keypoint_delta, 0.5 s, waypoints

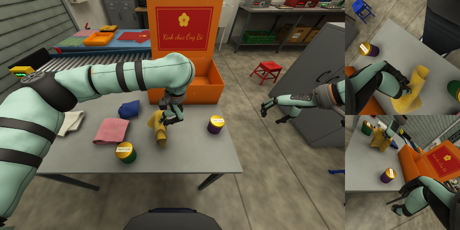R 343 314 249, 1 100 0, -71 1 71, 30, tips 13 18 104, 18 61 105, 4 61 105. L -30 350 254, -65 76 1, -76 -65 2, 2, tips 11 -24 105, 18 -40 105, 4 -39 106. Base. Head 0 36. Camera 474, 0 77 64, 100 0 0

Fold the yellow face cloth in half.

R500500500t500500500i500500500m500500500 L528519495493493502485488502t507458477i496526483m502514491 B500500500
